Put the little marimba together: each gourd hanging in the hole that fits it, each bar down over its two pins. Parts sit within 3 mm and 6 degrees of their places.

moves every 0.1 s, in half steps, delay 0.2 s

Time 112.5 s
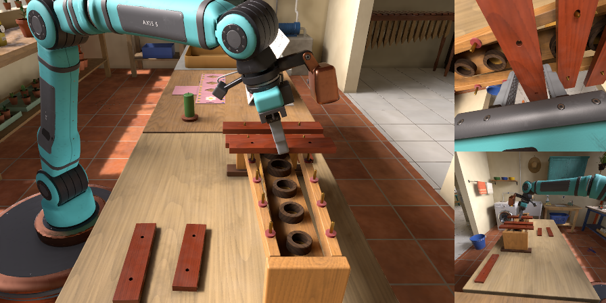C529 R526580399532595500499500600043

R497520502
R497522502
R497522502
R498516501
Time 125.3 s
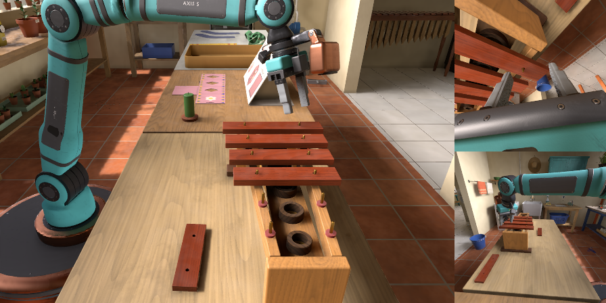C529 R543577446524593473574501568062

R534540624500552500500
R534550624499552498500
R534560621499550498500
R534572618499548498500
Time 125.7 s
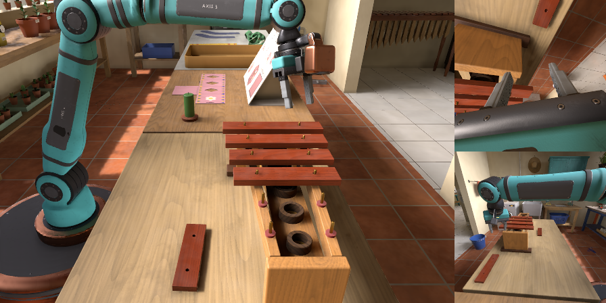C529 R548583464516593467589501545062

R532588608500546500500
R530604595500544500500
R522612571500540500500
R515612544500534500500
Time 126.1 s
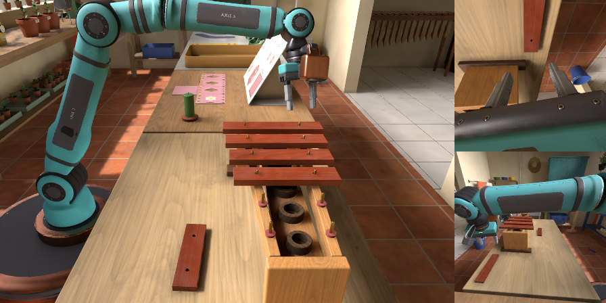C529 R554595482507593463598500520062

R507598520500526500500
R502576503
R499550496502508499500
R498528494
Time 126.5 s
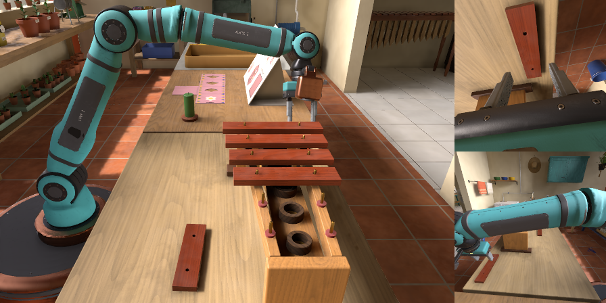C529 R557612489500593462600500502062

hold
hold
hold
hold
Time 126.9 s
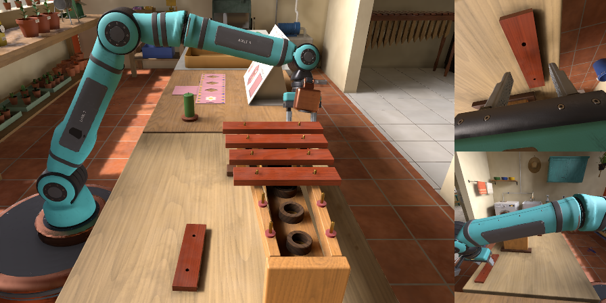C529 R557617488500593463600500500062

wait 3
R499498498
hold
hold
R499512491
R499524486
R499538481
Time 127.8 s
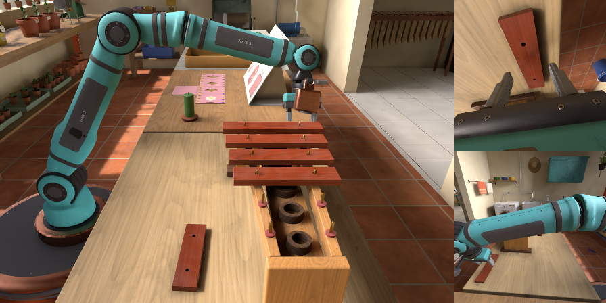C529 R557617488500593463600500500062

R497542480
R497536482
R498526487
hold
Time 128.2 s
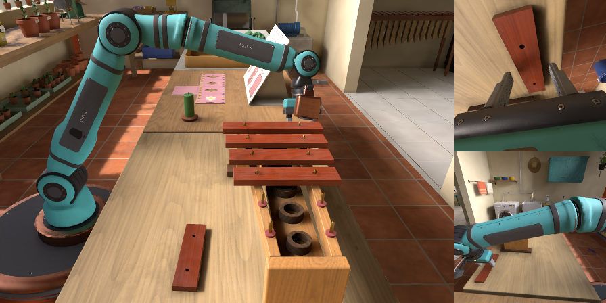C529 R557623486500593463600500500062

R498506497
hold
hold
hold
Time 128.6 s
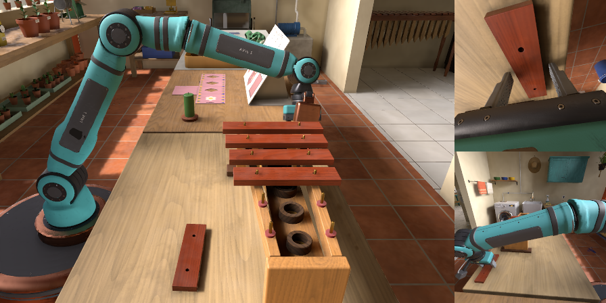C529 R557626484500593463600500500062

R498498501500500500460
R498498501500500500460
R498498501500500500460
R498496501500500500490
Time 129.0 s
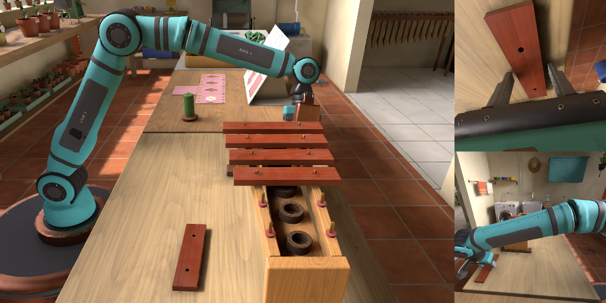C529 R557626484500593463600500500043

R500494500500500500490
R500480500500500500490
R500462500500498500500
R497432500500492500500
R497406500500486500500
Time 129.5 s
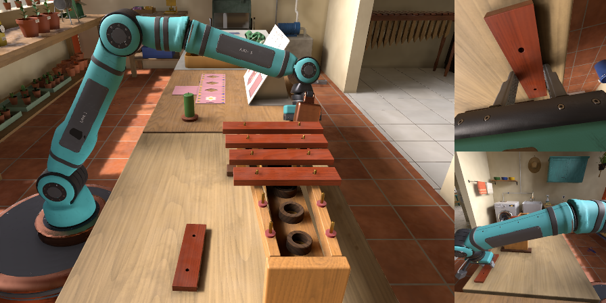C529 R557624484500593463600500500043

R498378497500478500500
R499360491500472500500
R495354476500466500500
R491354457500462500500
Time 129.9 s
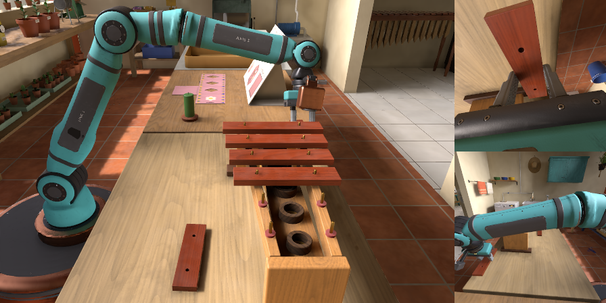C529 R557608484503593463600501510043

R483364433500460500500
R480378411499458498500
R474394393499456498500
R470408381499454498500
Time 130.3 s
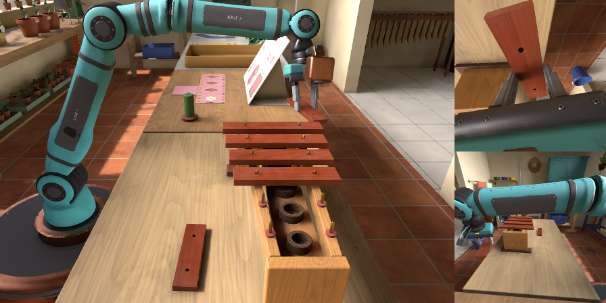C529 R555587475510593465595501530043

R467424370499452498500
R465438364500450500500
R465450360499450498500
R462458357499448498500
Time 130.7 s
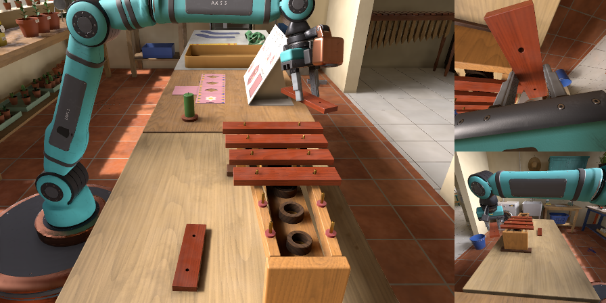C529 R551575456519593469585500553043

R464466355499448498500
R463472354499448498500
R461478355500450500500
R461484355499450498500
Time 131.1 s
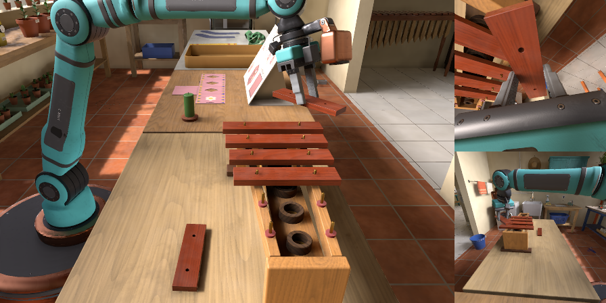C529 R546570434527593475567500574043

R461488355500450500500
R460492353499452498500
R460496353497454500500
R458502355497454500500
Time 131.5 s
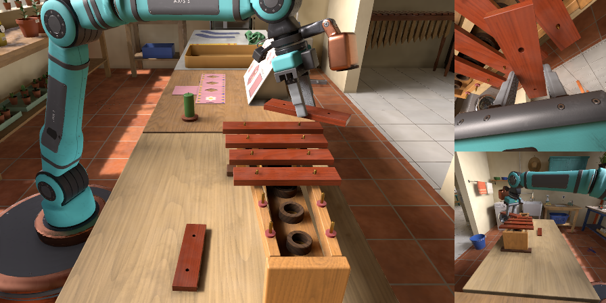C529 R540568412533593484545500589043

R460508356497456500500
R460512356500458500500
R460516356500460500500
R461520358500464500500
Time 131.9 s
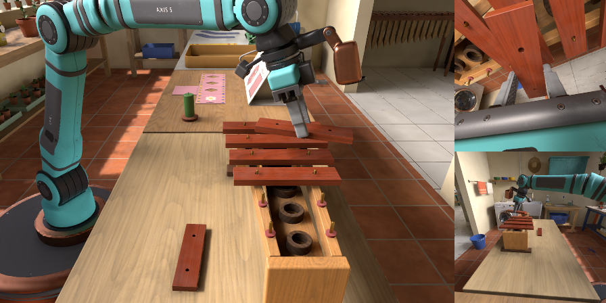C529 R534569389536593491522501597043

R463526371500468500500
R468532388500474500500
R476534423
R484536455499490498500
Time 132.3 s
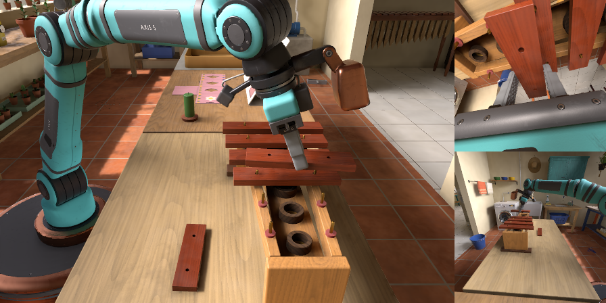C529 R529573368537593498504500600043

R491524481
R495514494
hold
hold
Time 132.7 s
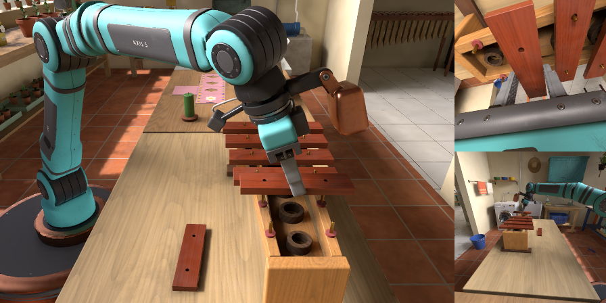C529 R527578362538593500500500600043

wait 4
R498494504
hold
hold
R496500505501498502500
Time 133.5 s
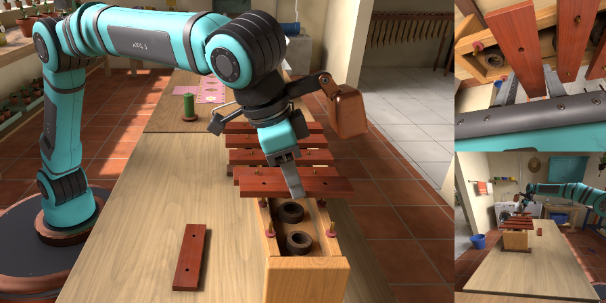C529 R527579362538593500500500600043

R496504505501496502500
R496510505
R497514502
R497518502
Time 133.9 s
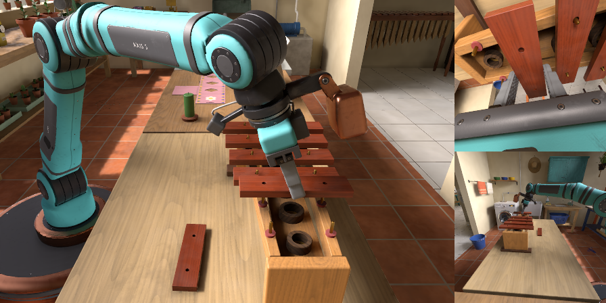C529 R527580363537593501498500600043

R497520502
R497524502
R500524503
R500516503
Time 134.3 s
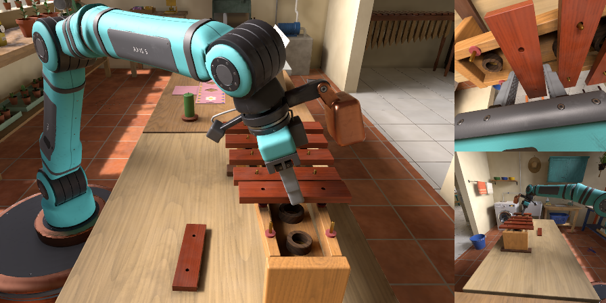C529 R527583363537593501498500600043

hold
R497502502
R497498502
hold
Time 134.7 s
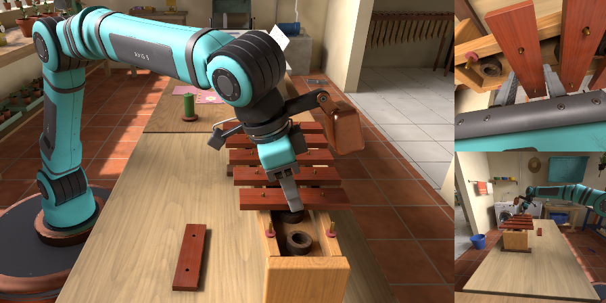C529 R527586363537593501498500600043

hold
R497496502500500500519
hold
hold
hold
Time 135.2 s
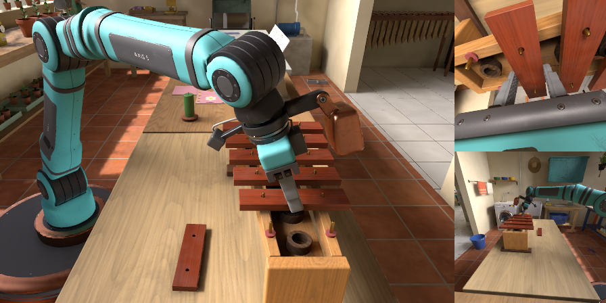C529 R527586363537593501498500600062

R497494502
R491478501
R481458501500502500500
R471434501500512500500
R460420499500524500500
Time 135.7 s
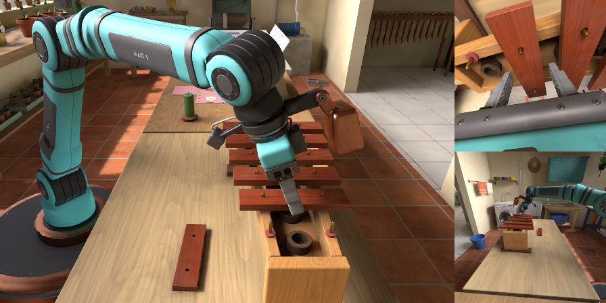C529 R526584363537593501498500600062

R444422501500538500500
R430436502500546500500
R418460503500550500500
R412478505500552500500
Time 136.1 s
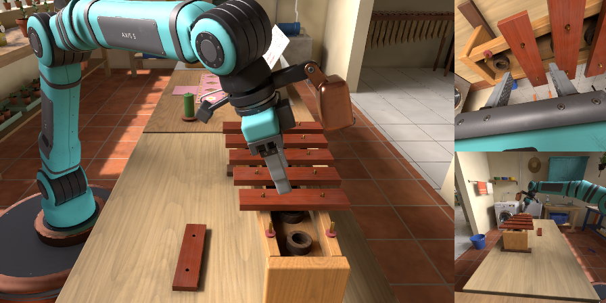C529 R519573363536593495514500599062

R413498506498552501500
R416510507498552501500
R421520508498552501500
R424528508500552500500
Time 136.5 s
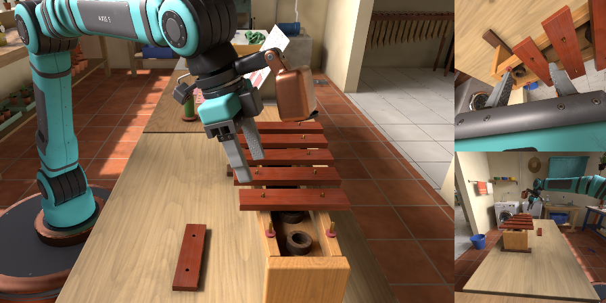C529 R506571363533593485541500591062

R430534509500552500500
R433538509500552500500
R437544512500552500500
R441548514498554501500
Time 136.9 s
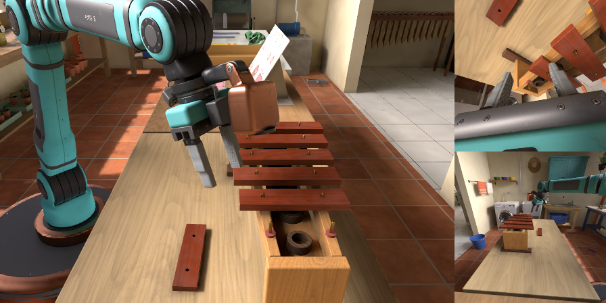C529 R496577364528593477564499576062

R446552514498554501500
R450556517498552501500
R456562517500552500500
R460564519500552500500
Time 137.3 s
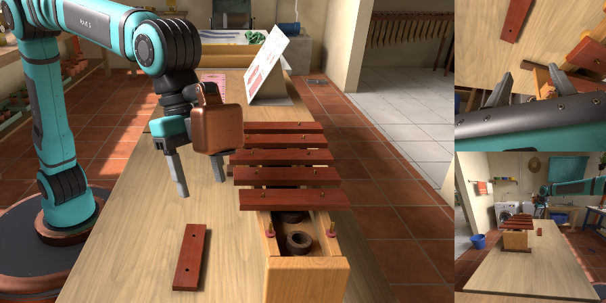C529 R487585366520593470583500555062

R465568523500552500500
R470574524500552500500
R477582526501552502500
R486586528500552500500
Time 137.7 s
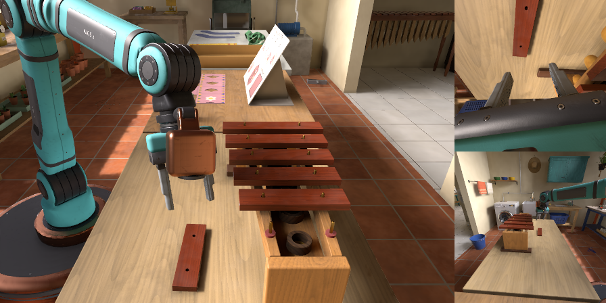C529 R482596369511593465595499530062

R494586529500548500500
R501582529500542500500
R504568519500530500500
R503554508501518502500
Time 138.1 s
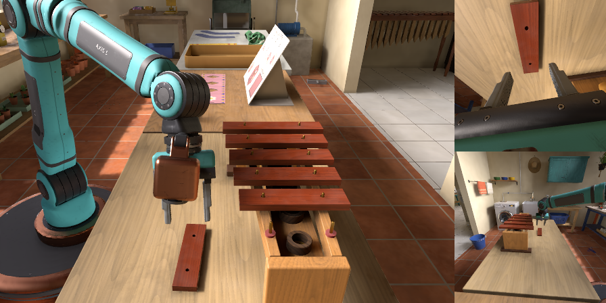C529 R480609373502593464600499504062

R501532502
hold
R498504501500502500500
hold
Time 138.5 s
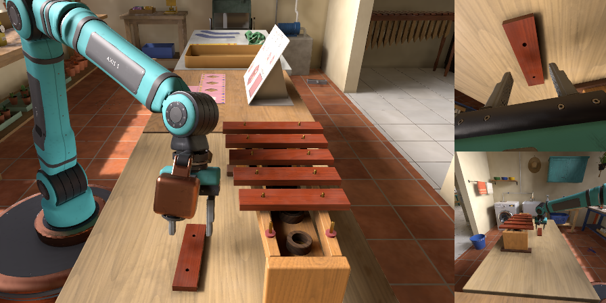C529 R481616374499593464600500496062

hold
hold
R498512497
R497528490498500501500
R498542484
